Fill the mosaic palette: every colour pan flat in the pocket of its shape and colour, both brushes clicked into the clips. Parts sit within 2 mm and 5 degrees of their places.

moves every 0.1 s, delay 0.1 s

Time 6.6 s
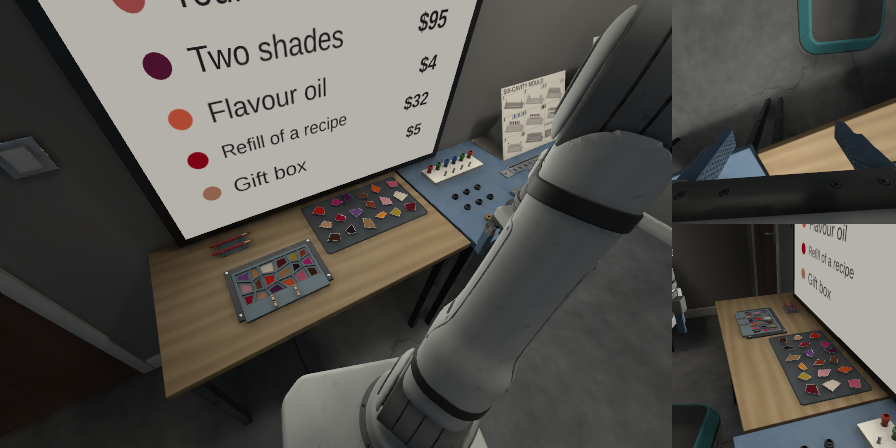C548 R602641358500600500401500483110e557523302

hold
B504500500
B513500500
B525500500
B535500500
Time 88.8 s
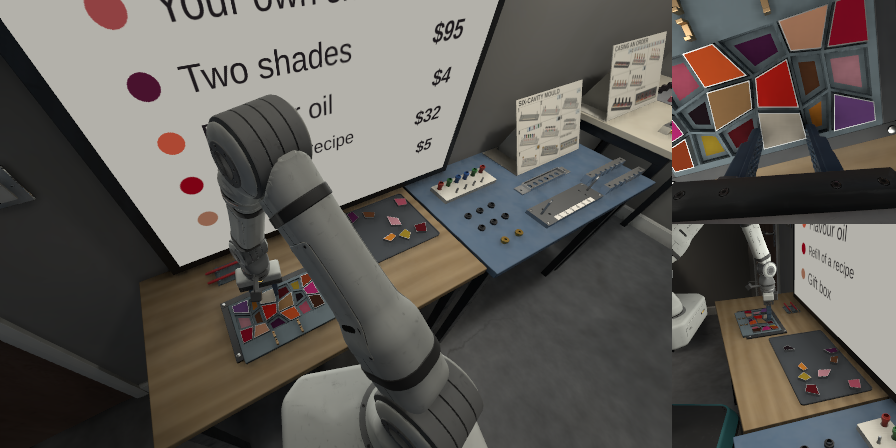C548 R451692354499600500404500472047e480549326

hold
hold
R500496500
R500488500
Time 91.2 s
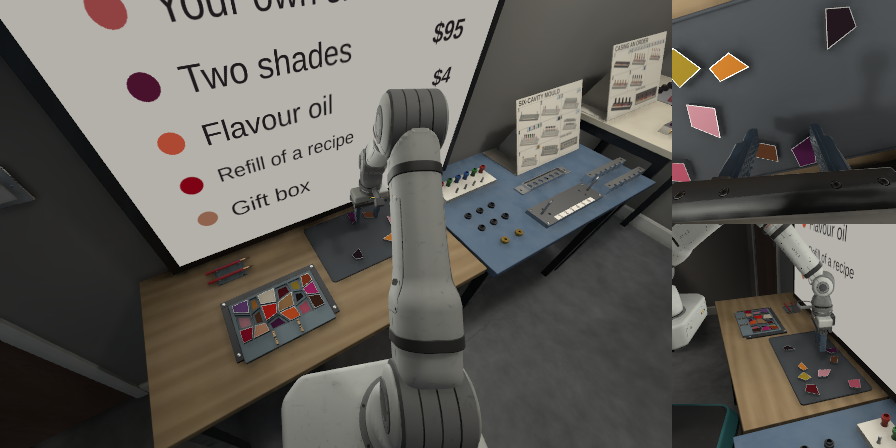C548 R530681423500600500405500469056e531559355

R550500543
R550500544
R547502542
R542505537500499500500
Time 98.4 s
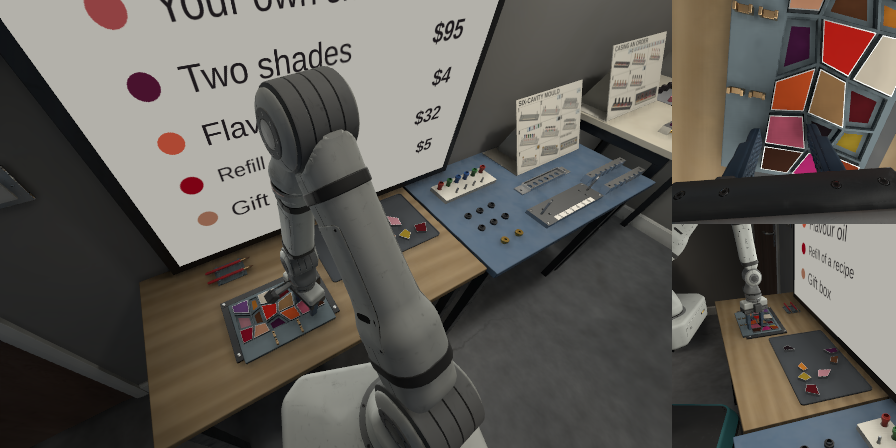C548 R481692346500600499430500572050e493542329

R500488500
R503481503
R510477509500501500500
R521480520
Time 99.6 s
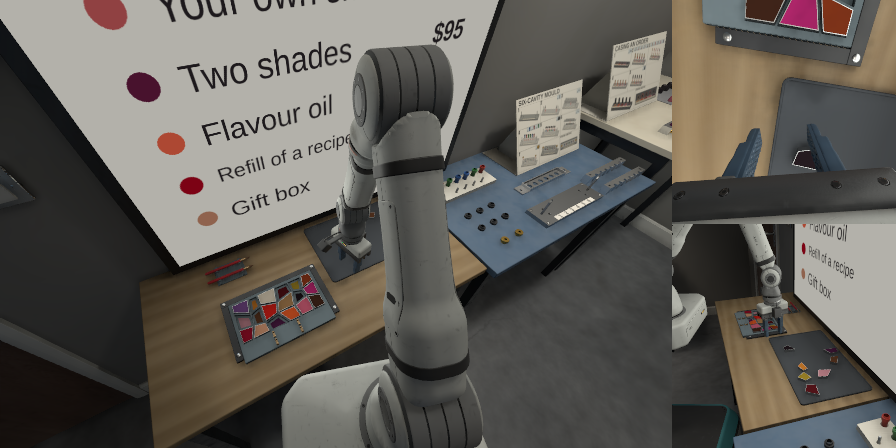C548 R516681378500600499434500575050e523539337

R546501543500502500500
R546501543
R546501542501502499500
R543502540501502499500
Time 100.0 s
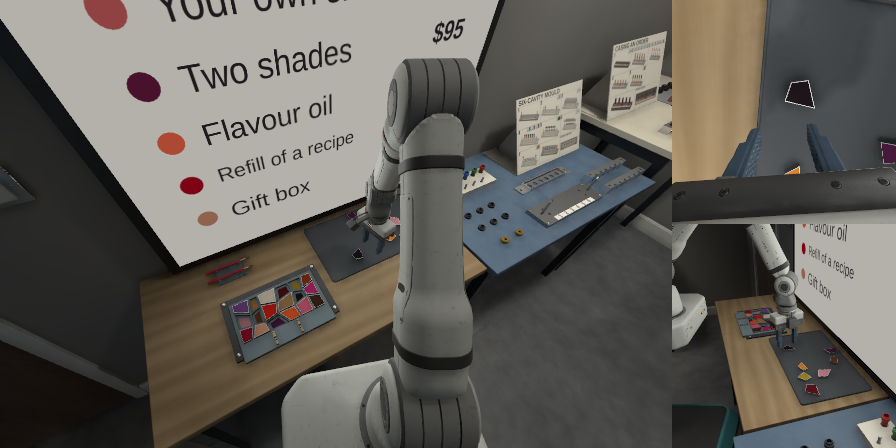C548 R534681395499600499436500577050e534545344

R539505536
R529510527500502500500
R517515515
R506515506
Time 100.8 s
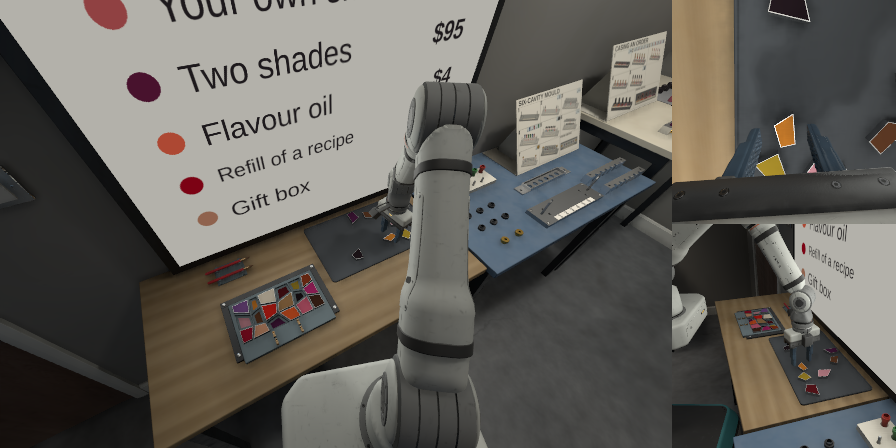C548 R547687407499600499438500578050e541554351

R500505500
R500509500
R500511500
R500509500
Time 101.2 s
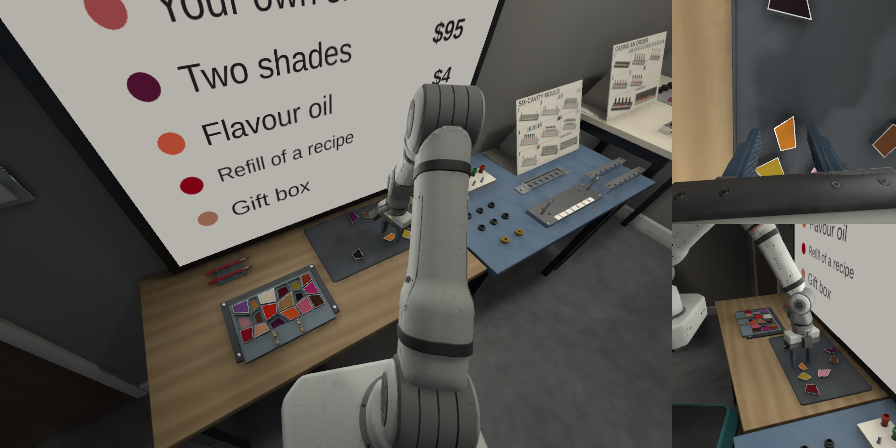C548 R547690407500600500438500578050e542555352

hold
hold
hold
R500500500500500499460
R500500500500500499460
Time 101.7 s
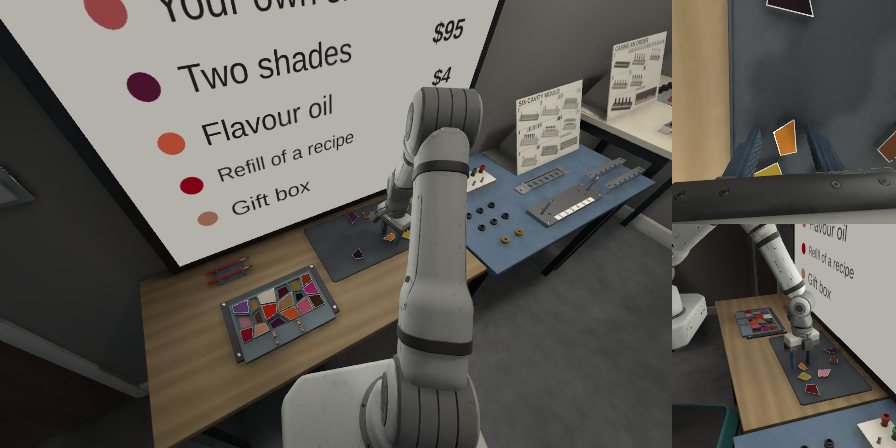C548 R547691407500600499438500578050e542557353

R500500500500500500460
R500499500500500500460
R500499500500500500461
R500500500
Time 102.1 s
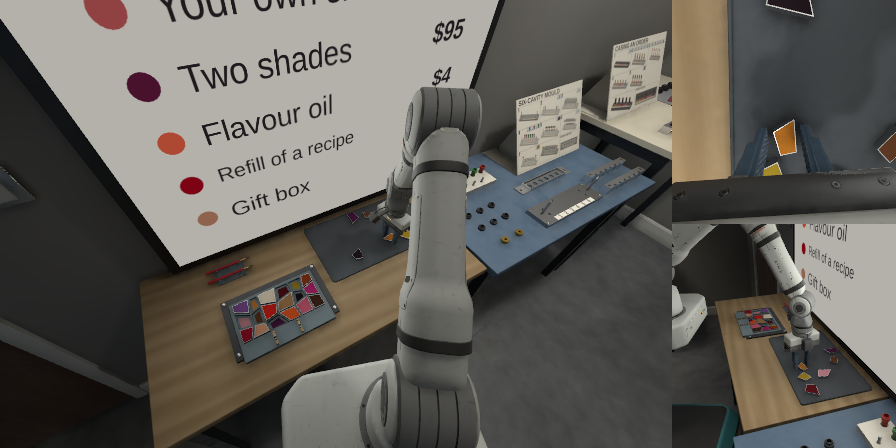C548 R547691407500600499438501578026e541557353

hold
hold
R500499500
R500491500
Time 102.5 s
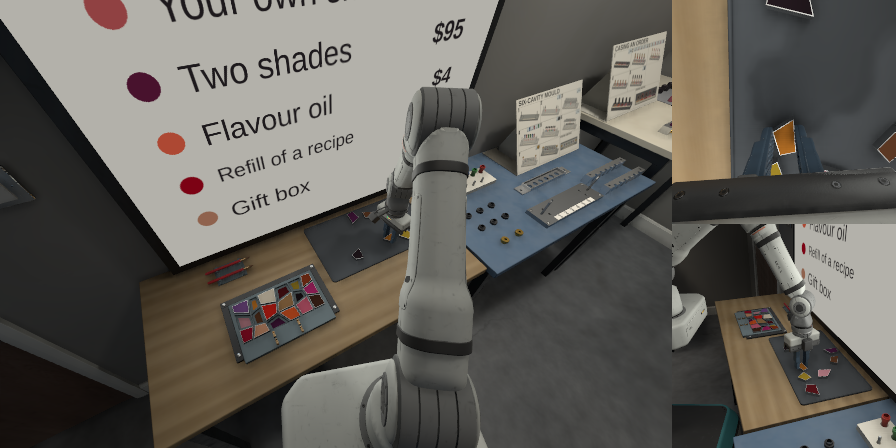C548 R547691407500600499438501578022e541557353

R498483499
R491478494500497500500
R480479487500492500500
R465485479500487500500
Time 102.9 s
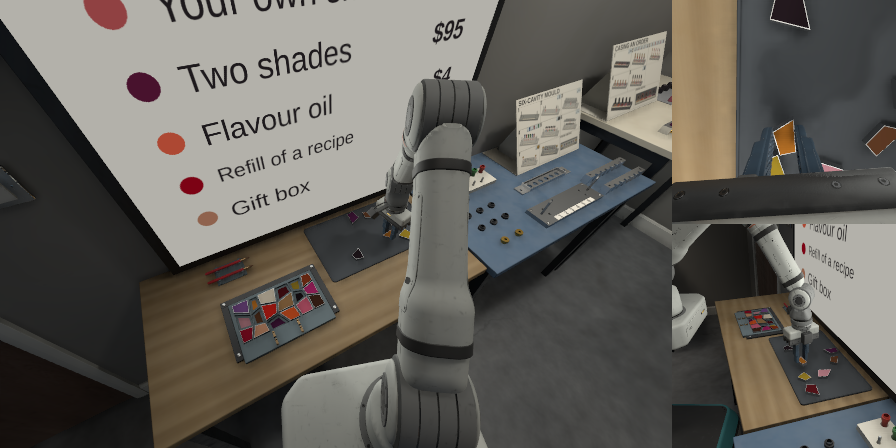C548 R543684404500600500434500575022e539551349

R452491472500484500500
R446496468500483500500
R445498467500483501500
R445500467499483501500
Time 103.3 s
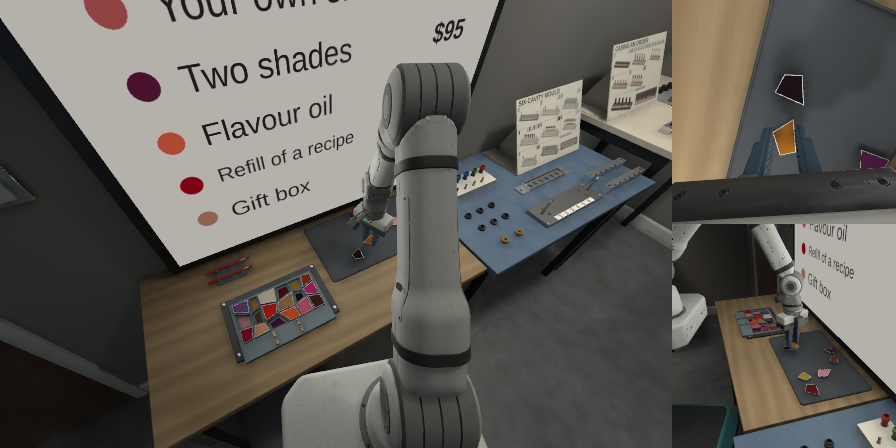C548 R523682393501600500419500559022e527544343

R445500467499483501500
R445500468500482500500
R445499467500482500500
R445500467500483500500
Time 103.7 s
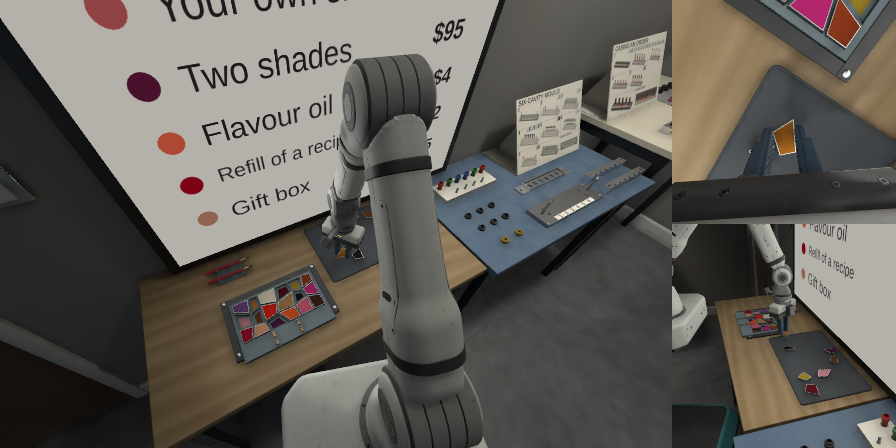C548 R501682380501600500407501537022e513541337

R445500467499483501500
R445500468499483501500
R445500468499482501500
R444500468500482501500
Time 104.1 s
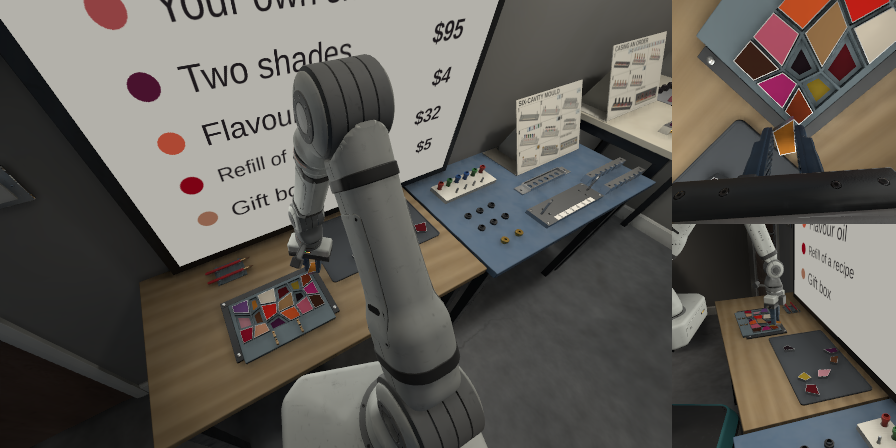C548 R482682368501600500401501517022e503540332

R444500467500483501500
R444500467500483500500
R446501468499483500500
R450503471499482501500
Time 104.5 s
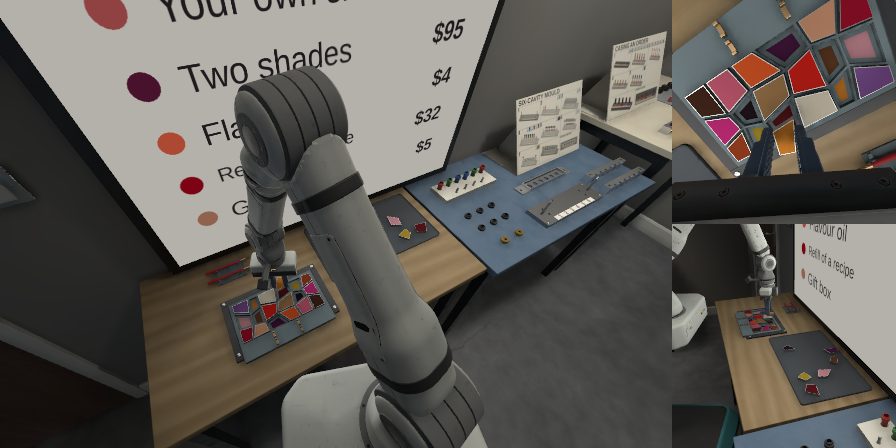C548 R457682353501600500401501489022e487541322

R457505476500483501500
R471511484500486501500
R485515492500490500500
R495512497
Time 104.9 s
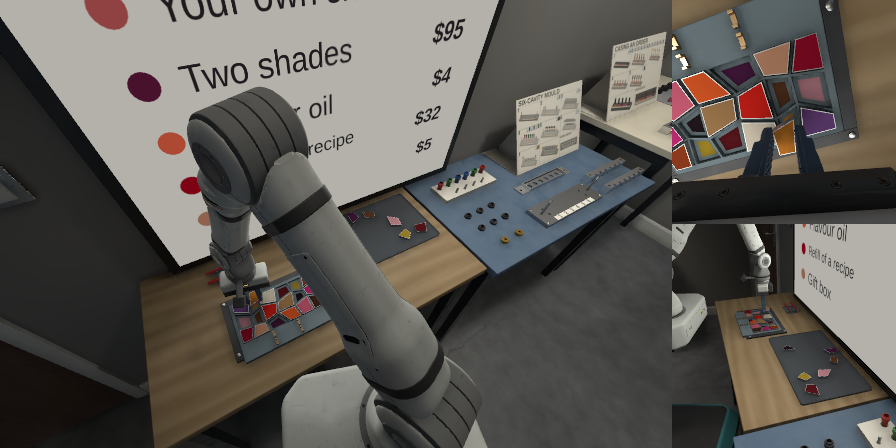C548 R444686346501600500405501470022e478545318

R498505500500498500500
hold
hold
R500503500
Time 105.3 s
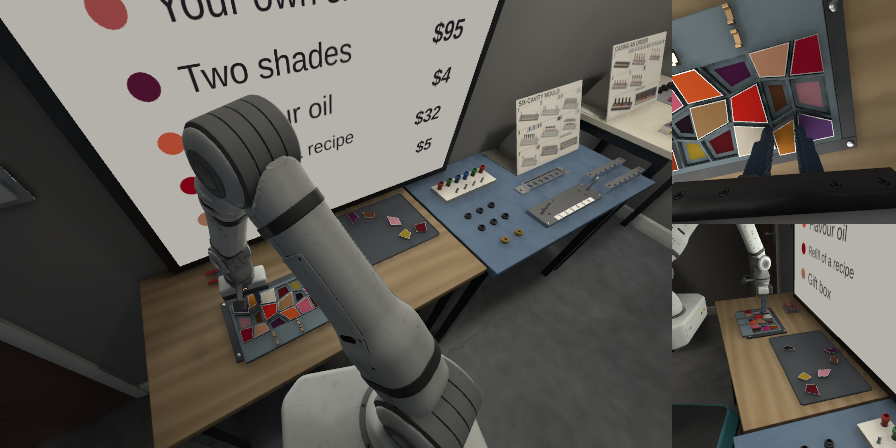C548 R444687346501600500405501468022e477546319

R500506500
R500507500
R500506500
R500504500
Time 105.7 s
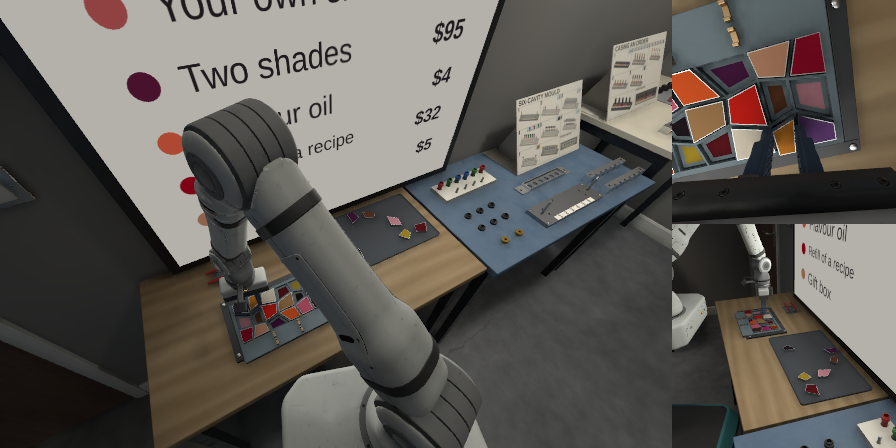C548 R444690346501600500405501468022e476547320

R500503500
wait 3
R501500500500500500523
hold
hold
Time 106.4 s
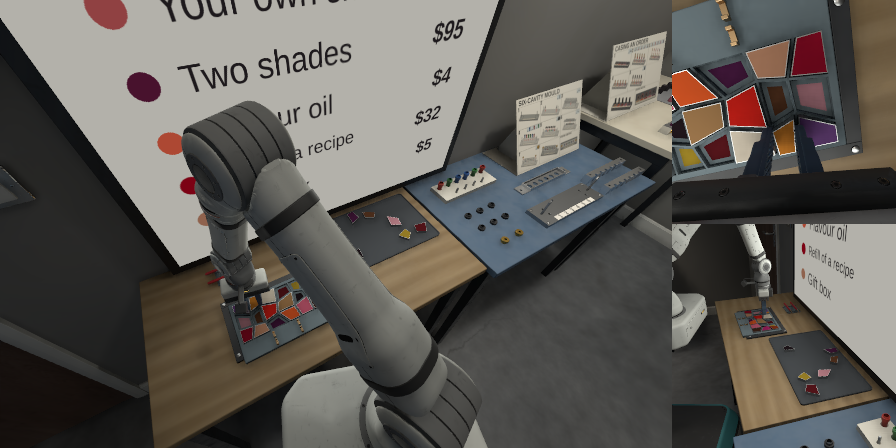C548 R444690346501600500405501468022e475548320

hold
hold
hold
hold
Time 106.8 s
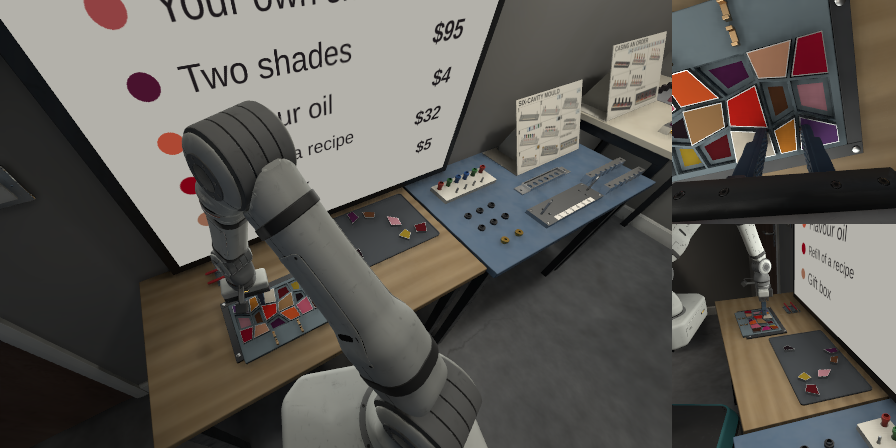C548 R444690346501600500405501468041e475548320

hold
R500496499
R500488499
R504481504
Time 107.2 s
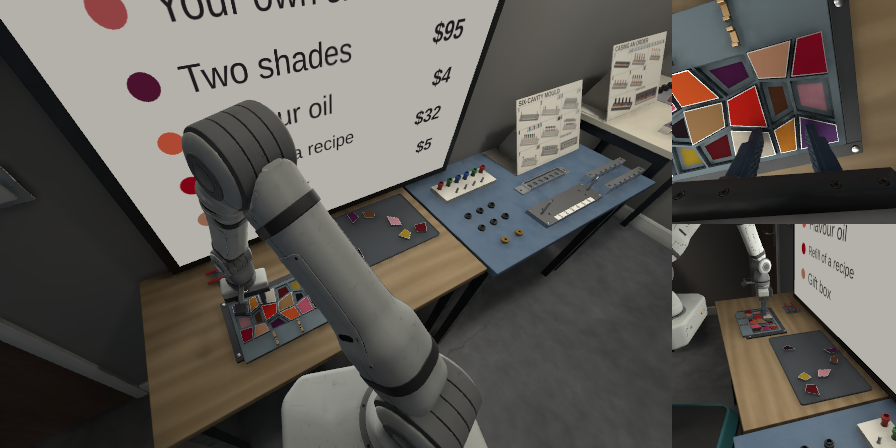C548 R444690346501600500405501468045e476548320

R511479513500499500500
R523483526
R534489539500499500500
R542494547500499500500
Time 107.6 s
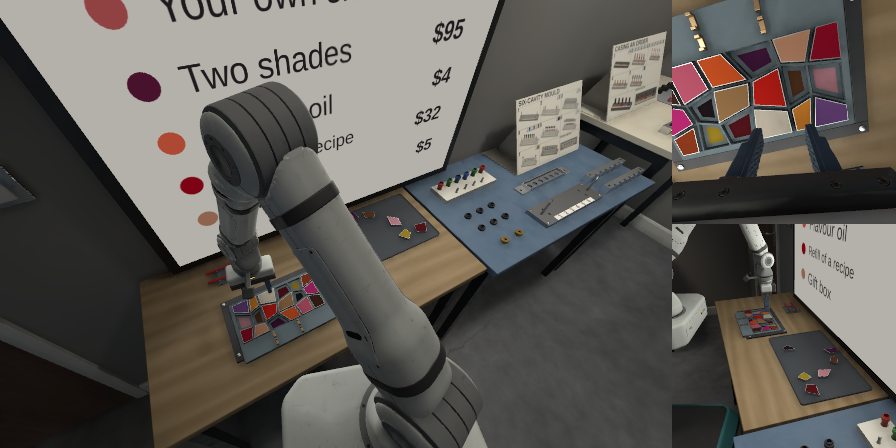C548 R452682355500600500406500467045e485542322

R544498551
R545499550500499499500
R545500550500498499500
R545500550
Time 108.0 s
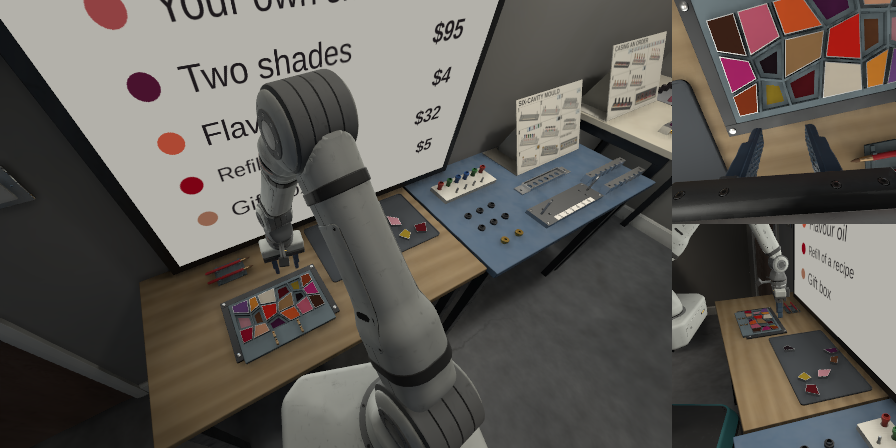C548 R470681375500600500406500465045e496544333

R545501550501499500500
R545500550501499500500
R545500550
R545500550500498500500
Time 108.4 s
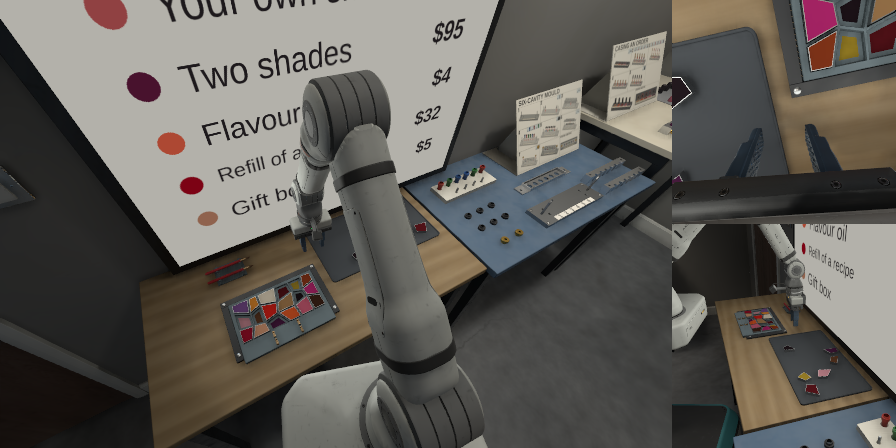C548 R486681393500600500407500464045e505547340

R544500550
R544500550
R545500550501499499500
R543502547
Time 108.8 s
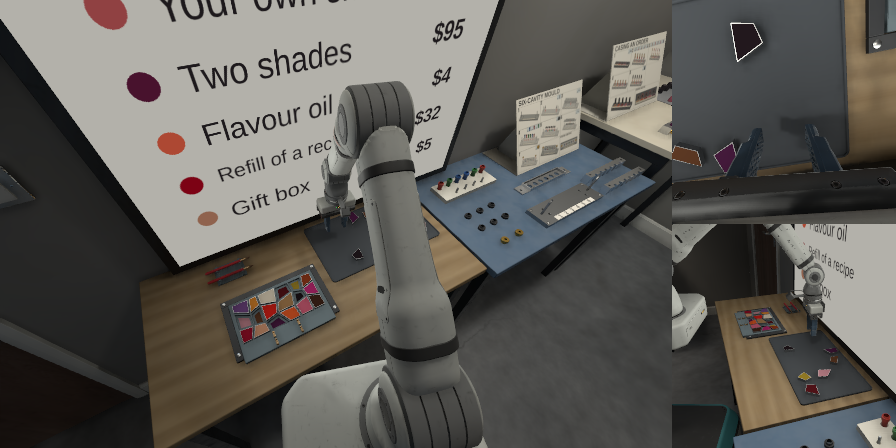C548 R503681413500600499407499462045e516553350

R539505541500498500500
R529510531
R516516520
R506515510
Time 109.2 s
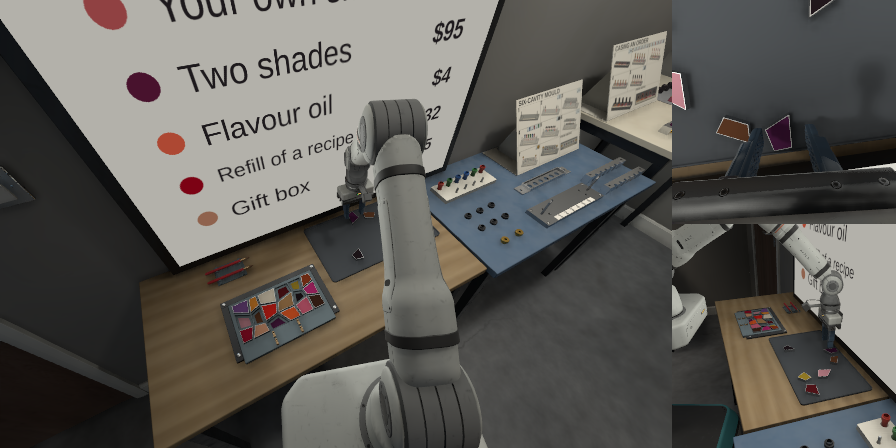C548 R518684428499600499408499460045e524563358

R501509503501500499500
hold
hold
hold
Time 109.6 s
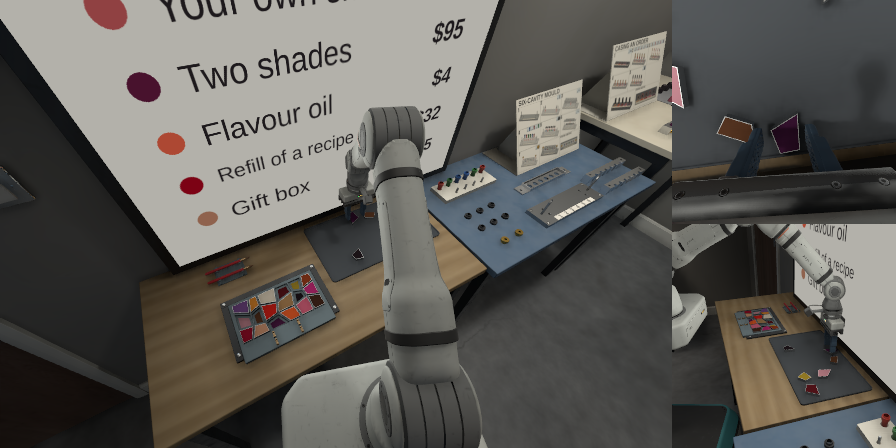C548 R518687429500600500408500460045e525567360

R500504500
R500508500
R500511500
R500509500
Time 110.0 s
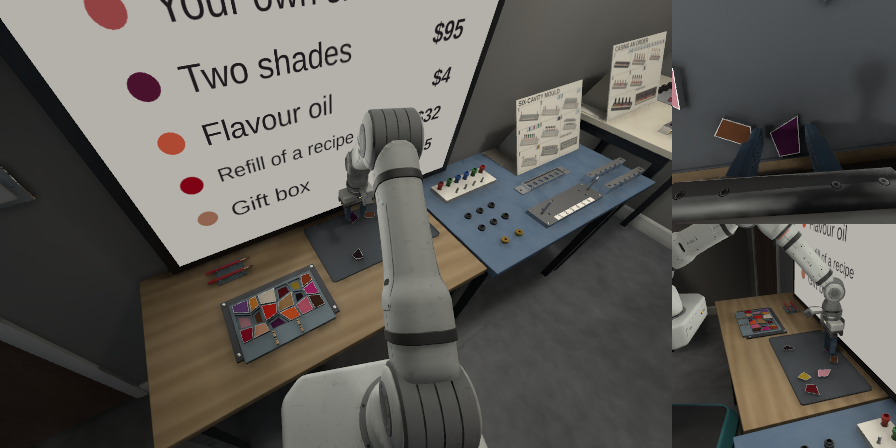C548 R518690429500600500408500460045e525569361

hold
hold
hold
R500500500500499500460
R500500500500499500460
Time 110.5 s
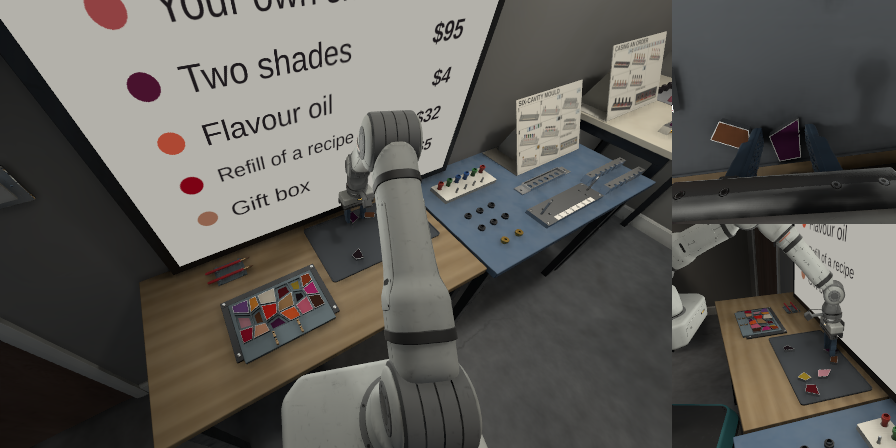C548 R518691429500600500408500460045e525569362

R500500500500500500460
R500500500500501500463
hold
hold
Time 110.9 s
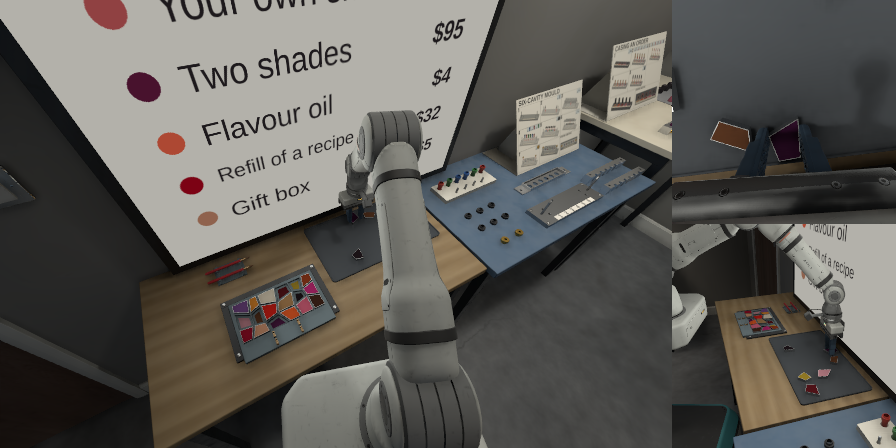C548 R518692430500600500408500460032e525569362

R500498500
R500491500
R499483498500499500500
R495478490500494500500
R488478479500488500500
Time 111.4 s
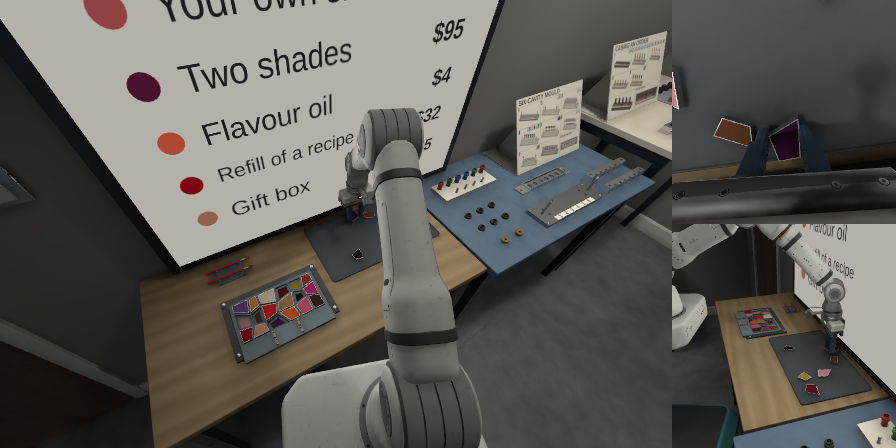C548 R518687429500600500409500459032e525565359

R478484464500481500500
R471490452500477500500
R468496444500475500500
R467498443499474500500
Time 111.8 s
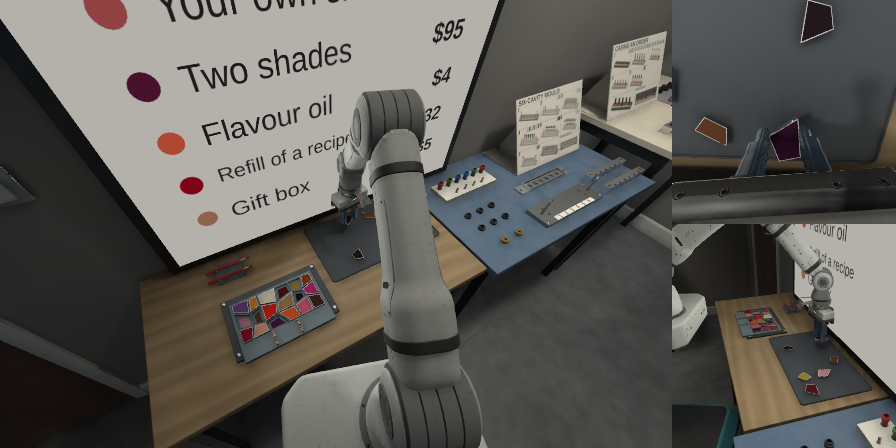C548 R511682417500600500420501440032e521556353

R467500443499474500500
R467500444499474500500
R467500444500474501500
R467499444500474501500
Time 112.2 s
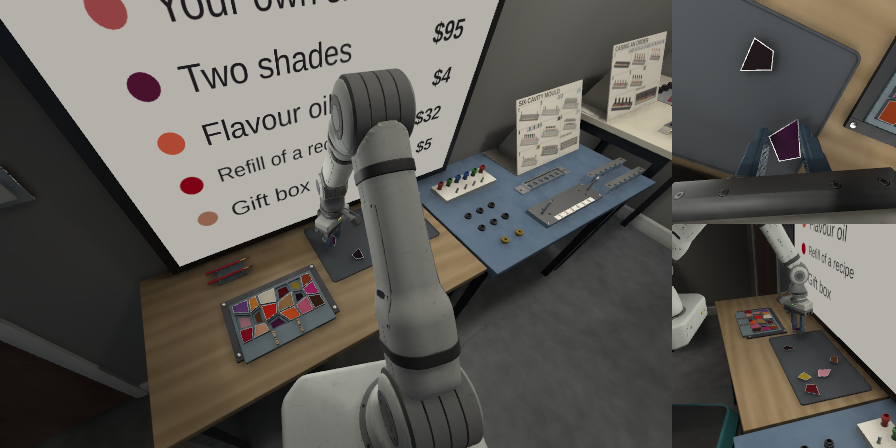C548 R497682394501600500447501415032e512546343

R467500443499474500500
R467500443499474500500
R467500444499474500500
R467499444500474500500
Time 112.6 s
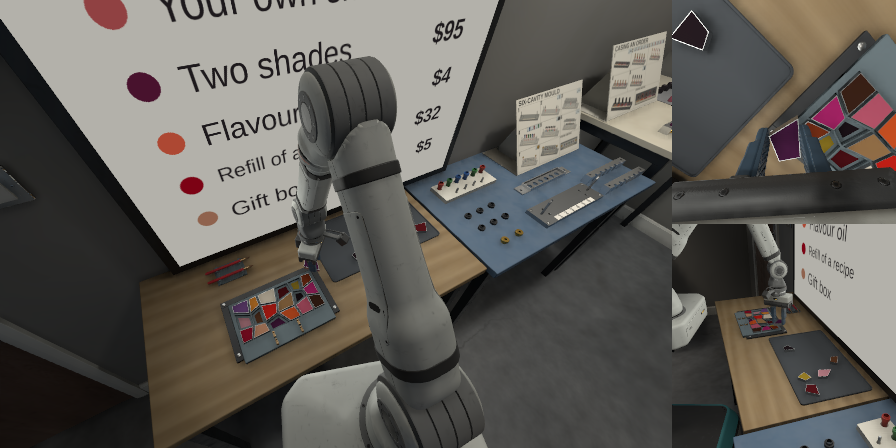C548 R484682371500600500481500402032e503540332

R467500444499474500500
R467500444499474501500
R470503449499475501500
R475506457500475501500
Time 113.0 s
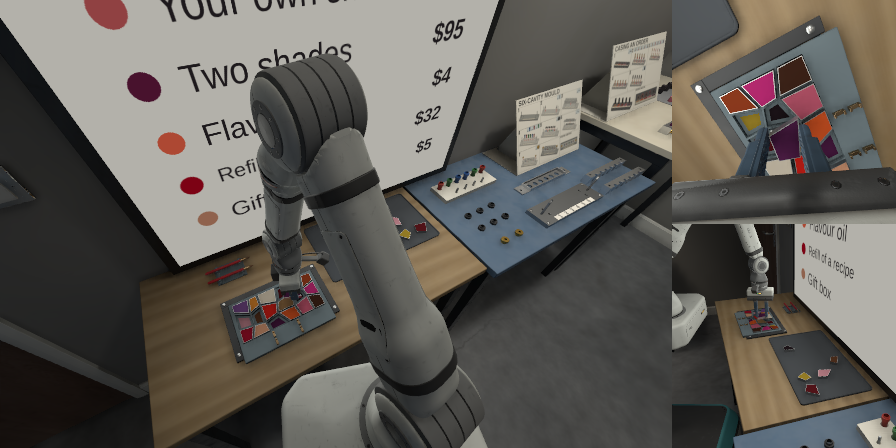C548 R471682349501600500517500401032e494537321

R483512471499479500500
R490515485499485500500
R496512495499492500500
hold
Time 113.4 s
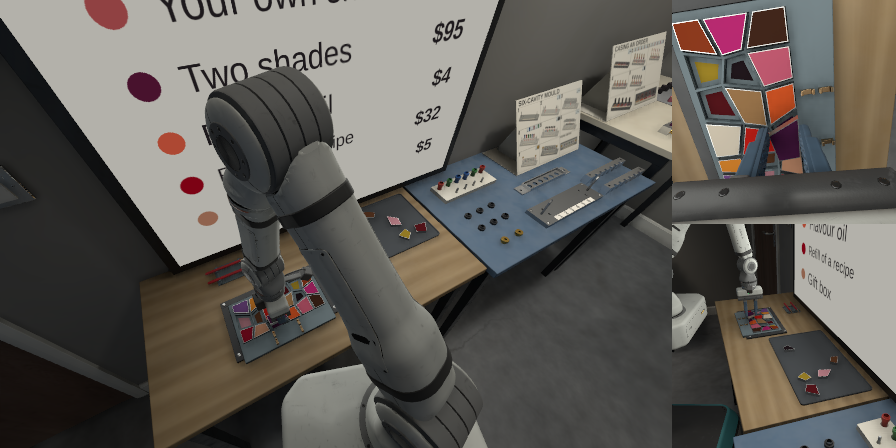C548 R463686336500600500545500411032e485539316

hold
hold
hold
R501503500501500500500
R501506500
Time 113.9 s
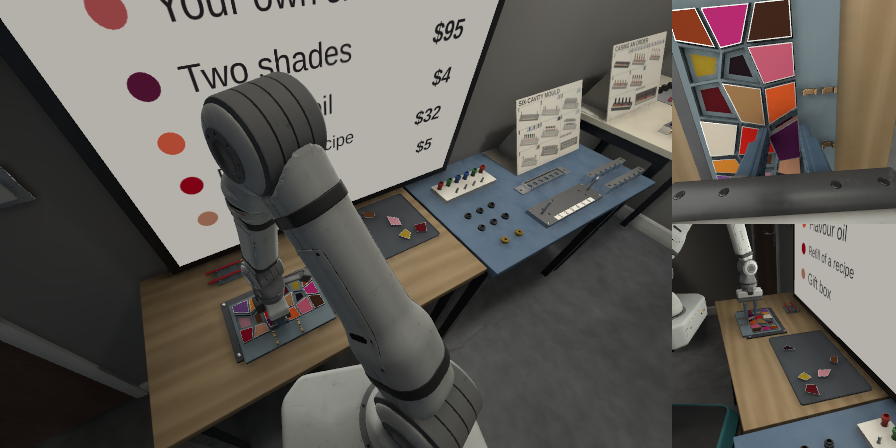C548 R463687335500600499547499412032e484540317

R500508500
R500506500
R500504500
R500503500
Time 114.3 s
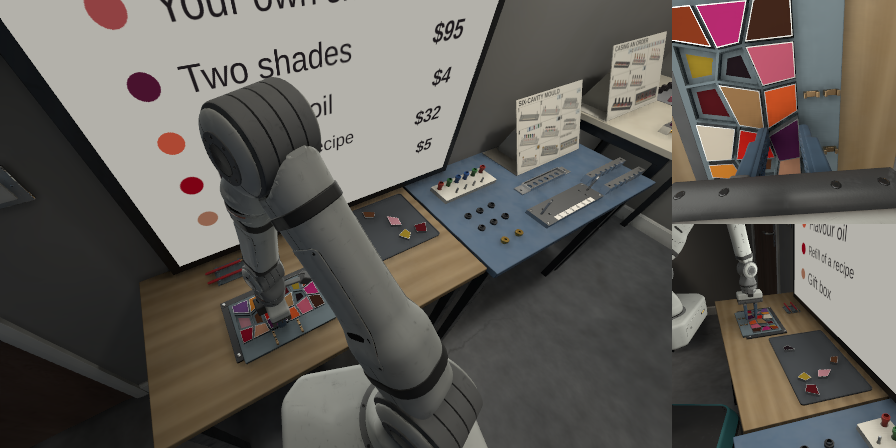C548 R463690335500600500547500412032e482542318

hold
hold
hold
R500500500500500500519
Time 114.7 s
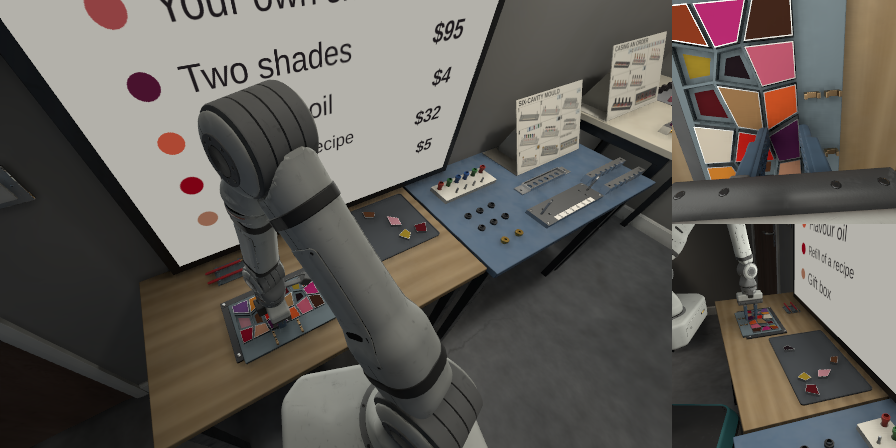C548 R463690336500600500547500412032e482542319

hold
hold
hold
R500498500
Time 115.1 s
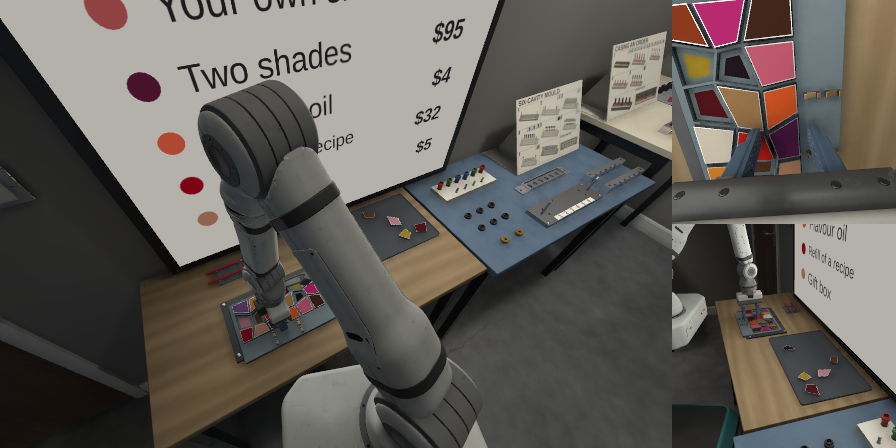C548 R463690336500600500547500412051e482542319

R500492500
R502485501500501500500
R509480507500504500500
R519480515500508500500
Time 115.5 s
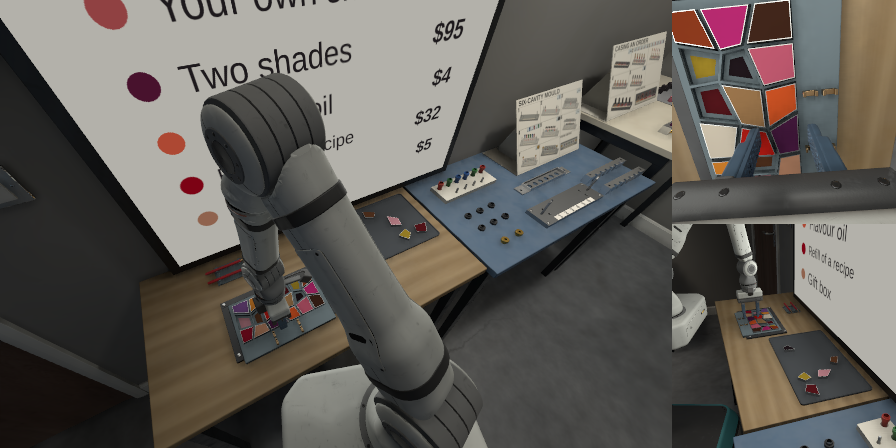C548 R464687336500600500546500411051e484540317

R534485526500513500500
R545492535500516500500
R551497540500518500500
R552499541500518499500
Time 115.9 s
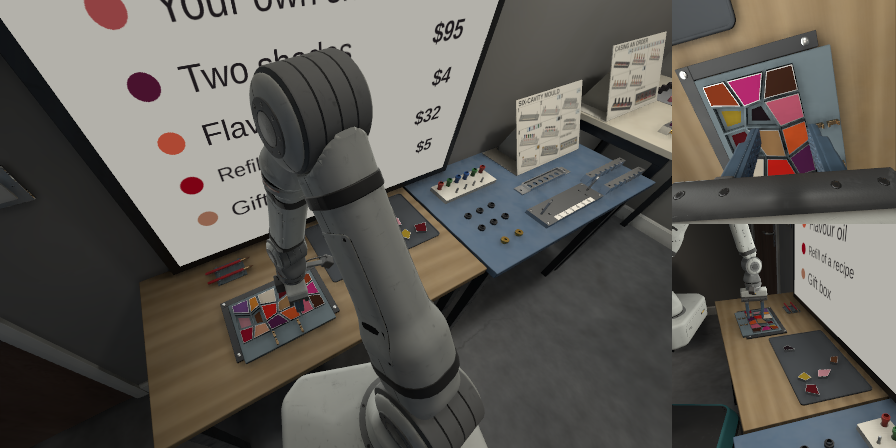C548 R480681349500600500526500403051e499535322

R552500541500518499500
R552500542500518499500
R552500542501518500500
R552500542501518499500
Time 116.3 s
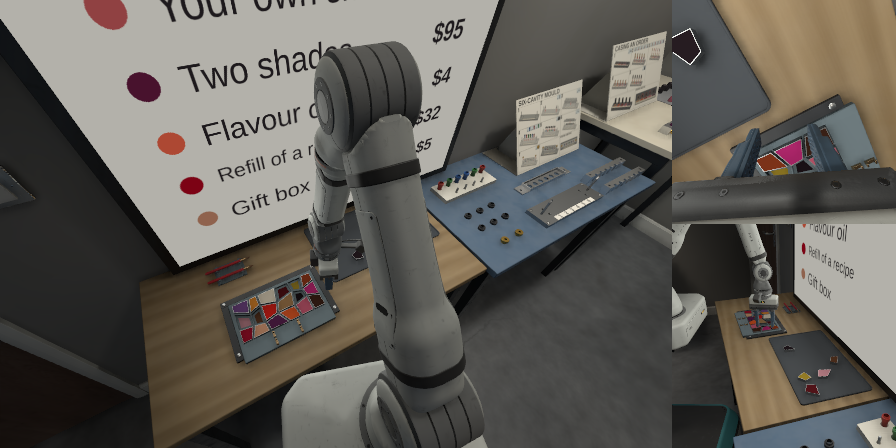C548 R498681364500600500504500400051e509536329

R552500542501518499500
R552501542500518499500
R552500542500518500500
R552500542500518500500
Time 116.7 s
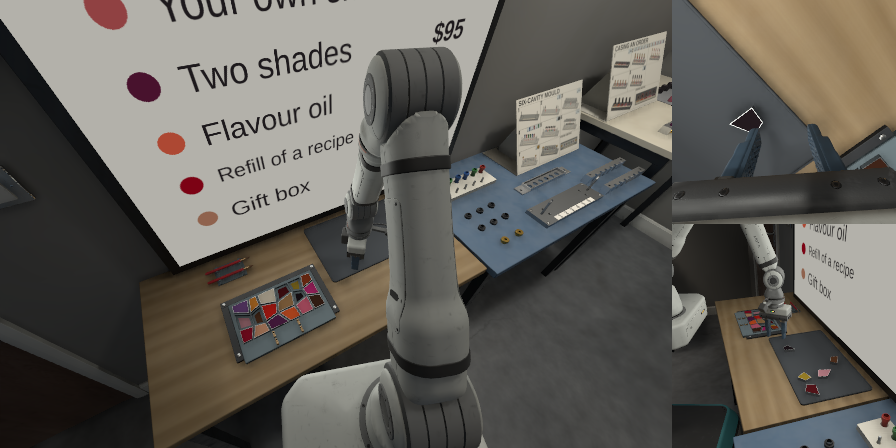C548 R519681380500600500480500402051e523539337

R552500541500518499500
R552501541500518499500
R552500542501518499500
R551501541501518500500
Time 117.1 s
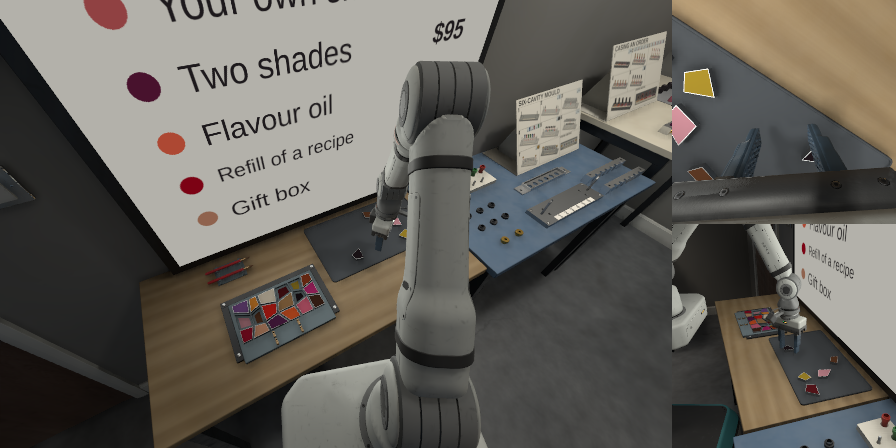C548 R543681399500600500453500412051e539546345

R547503537500518500500
R540507532500517500500
R526513521501514499500
R513517511501510499500
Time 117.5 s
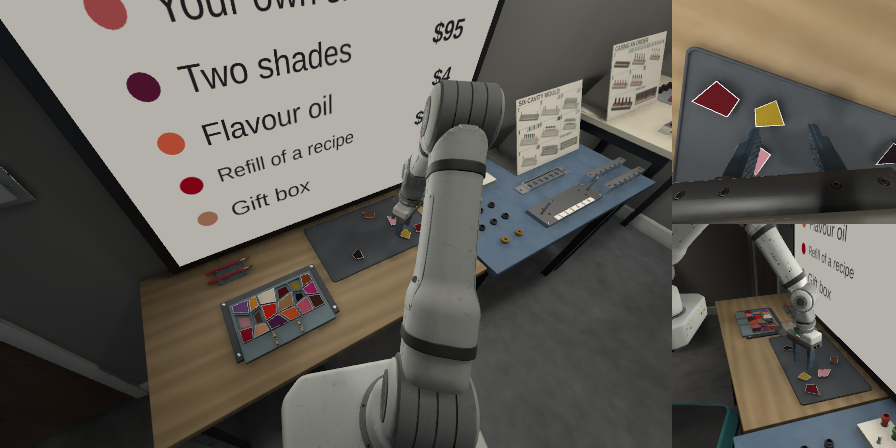C548 R559684411500600500434499425051e548555351

R504512503500506499500
hold
R500500500
hold
